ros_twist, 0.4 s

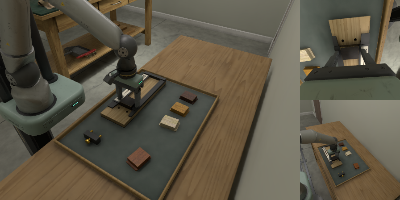R 437 150 48, 0 0 -100, -100 0 0, 71. Camera 815 -337 578, -38 66 -65, 85 52 3

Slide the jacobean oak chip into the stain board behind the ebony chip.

twist: {linear: {x: 0.003, y: 0.005, z: 0.022}, angular: {x: 0.00, y: 0.00, z: 0.00}}
gripper: {position: 0.073}
